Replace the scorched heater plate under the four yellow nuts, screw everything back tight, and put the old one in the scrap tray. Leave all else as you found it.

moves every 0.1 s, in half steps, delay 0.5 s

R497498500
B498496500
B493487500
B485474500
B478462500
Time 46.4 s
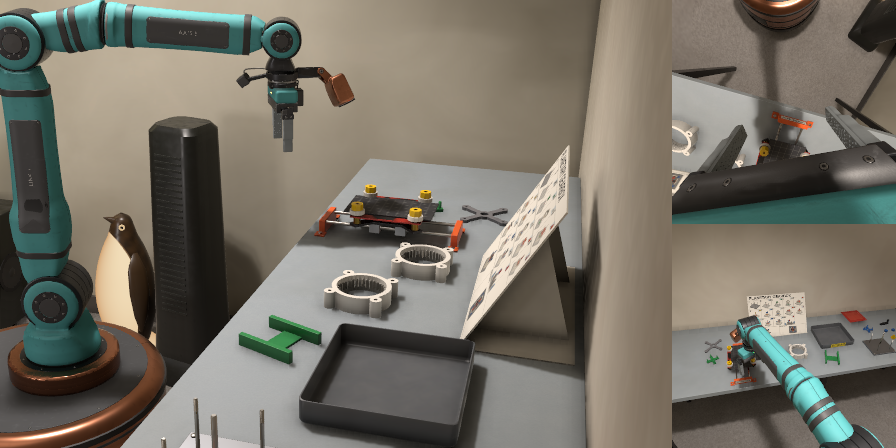C521 R469620694500600500475500597110

B473452499
B470445499
B468442499
B468444500
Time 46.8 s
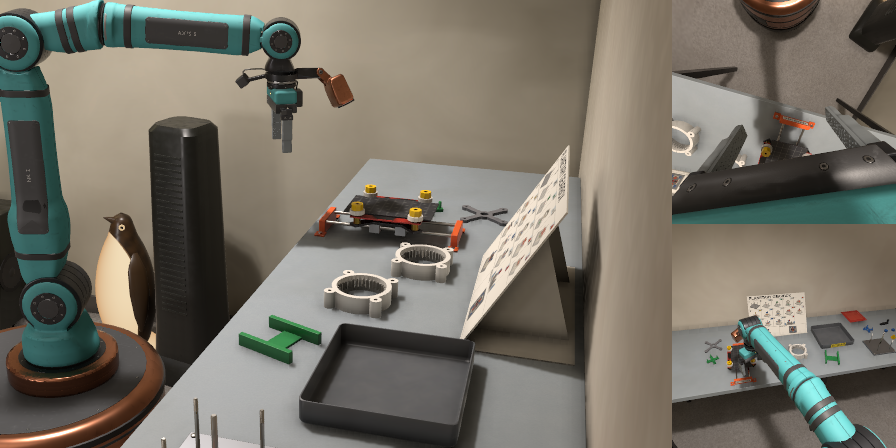C521 R468620692500600500475500597110

B471449499
B476457499
R500498503 B482468499
B489481500
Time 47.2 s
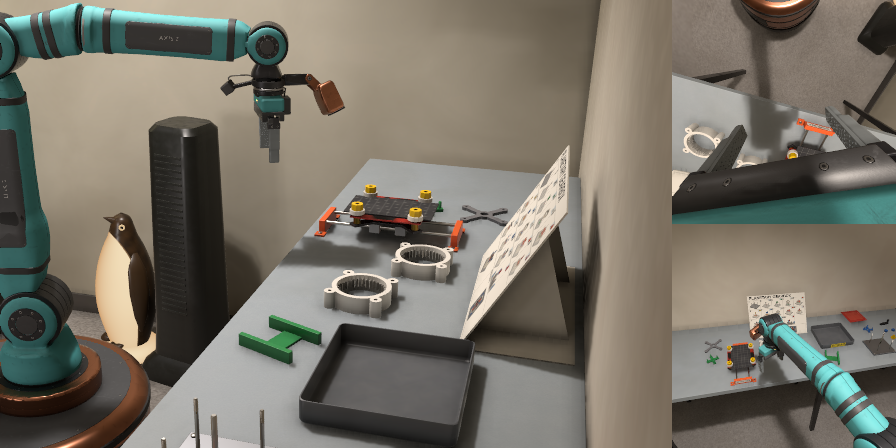C521 R462620670500600500476500597110

hold
hold
hold
hold
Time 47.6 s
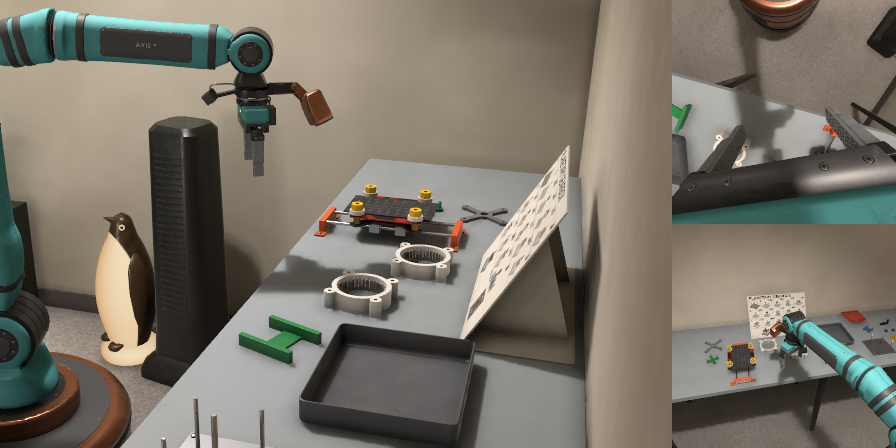C521 R456620647500600500476500597110

hold
hold
hold
R516502512500522500460
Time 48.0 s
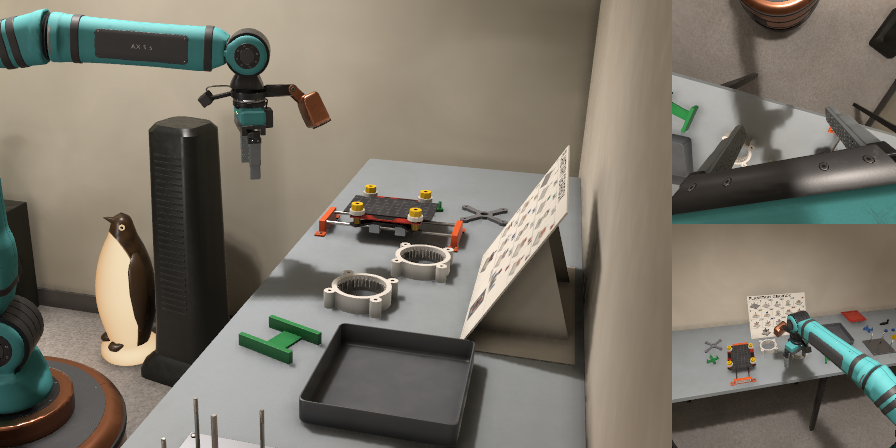C521 R456620645500600500476500597110

R538506526500548500460
R567514545500584500460
R586518556500606500460
R598520564500622500475
R601522567500626500500
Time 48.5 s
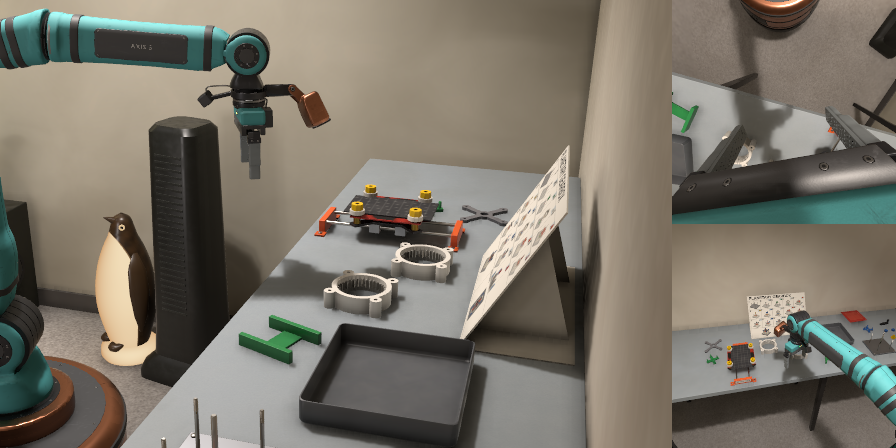C521 R455620644500600500476500597110

R601522567500628500500
R600522569499628499500
R601522567499628499500
R601528570499630499500
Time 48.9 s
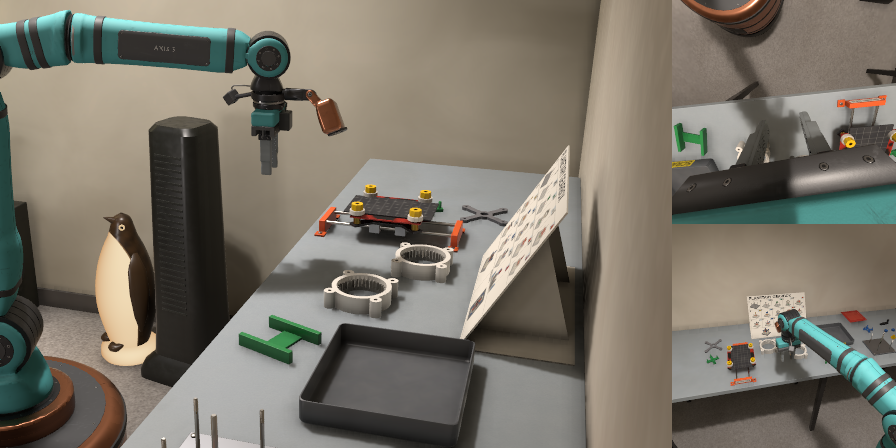C521 R467622652500600500524500597039

R601536567501632499500
R597550566501634499500
R589556559501628499500
R573554547500608500500
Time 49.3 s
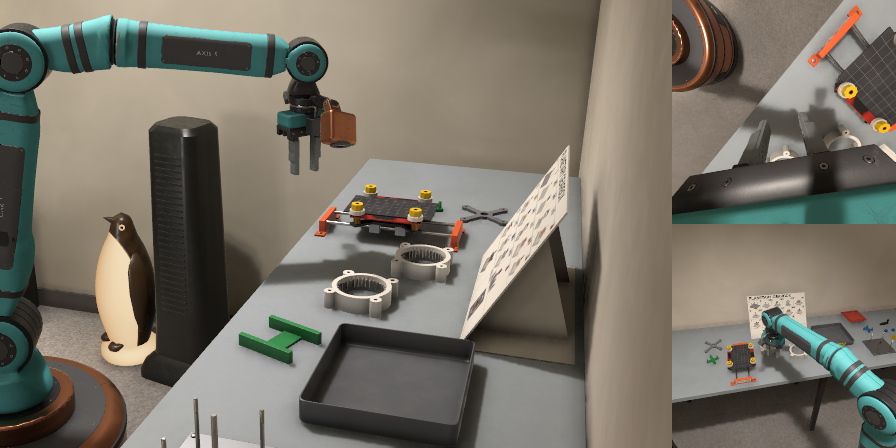C521 R484626663500600500584501554040

R554542535500582500500
R528522520500546500500
hold
R501498501501504499500
